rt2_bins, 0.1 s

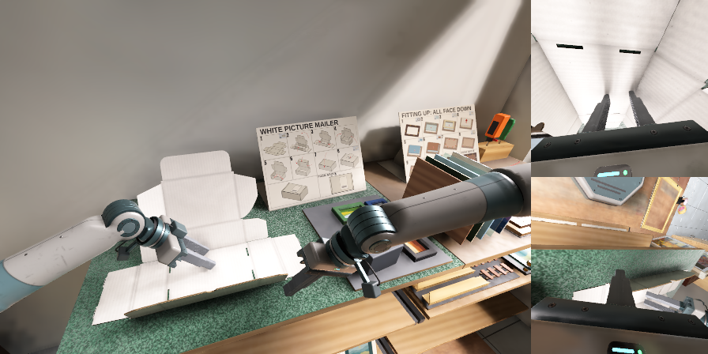R 454 -183 37, 23 49 -84, -4 87 49, 0. L 623 0 19, 14 -57 -81, 97 23 0, 45. Base. Camera 136 -27 574, 81 -24 -53, -29 -96 0

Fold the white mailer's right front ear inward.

0 140 127 131 128 131 130 255 128 128 128 128 128 128 166 128 128 128
